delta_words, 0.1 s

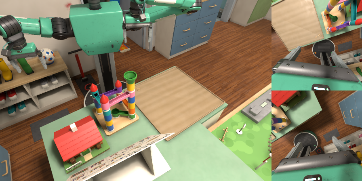R -514 489 641, 0 100 0, -97 0 -23, 110. L 4 411 765, 0 100 -1, -100 0 -6, 109. Base. Camera 1561, -1 71 70, 100 1 0

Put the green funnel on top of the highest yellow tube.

R down 1 near 1 tipaway 0 L right 3 down 7 away 19 tipaway 1 cw 1 B500500500
